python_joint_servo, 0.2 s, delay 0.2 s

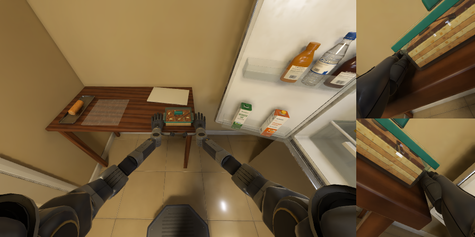R joints 16 35 -60 42 -51 -28 97, 682 -160 76, 47 -6 -88, 88 -11 47, 28, tips 56 104 74, 26 140 101, 4 153 102, -18 145 97, -39 120 89. L joints 7 35 -51 38 -55 -27 98, 688 122 76, 47 4 -88, -88 -8 -47, 28, tips 53 -105 74, 27 -143 97, 5 -153 102, -18 -145 98, -40 -123 85. Torso joints 680. Base. Head -1 48. Camera 113 -2 811, 67 -2 -75, -2 -100 0
right.servo_j([0.281, 0.604, -1.051, 0.729, -0.896, -0.487, 1.700])
right.gripper.move(0.028)
right.move_thumb(0.056, 0.104, 0.074)
right.move_index(0.026, 0.140, 0.101)
right.move_middle(0.004, 0.153, 0.102)
right.move_ring(-0.018, 0.145, 0.097)
right.move_little(-0.039, 0.120, 0.089)
left.servo_j([0.126, 0.610, -0.895, 0.662, -0.964, -0.473, 1.711])
left.gripper.move(0.028)
left.move_thumb(0.053, -0.105, 0.074)
left.move_index(0.027, -0.143, 0.097)
left.move_middle(0.005, -0.153, 0.102)
left.move_ring(-0.018, -0.145, 0.098)
left.move_little(-0.040, -0.123, 0.085)
torso.move(0.680)
base.move(0.000, 0.000, 0.000)
head.move(-0.025, 0.838)

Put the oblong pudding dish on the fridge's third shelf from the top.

right.servo_j([0.218, 0.657, -1.040, 0.625, -0.986, -0.468, 1.843])
right.move_index(0.026, 0.143, 0.097)
right.move_ring(-0.018, 0.145, 0.098)
right.move_little(-0.039, 0.122, 0.085)
left.servo_j([0.068, 0.673, -0.901, 0.545, -1.064, -0.456, 1.877])
left.gripper.move(0.029)
left.move_thumb(0.056, -0.104, 0.074)
left.move_middle(0.005, -0.154, 0.102)
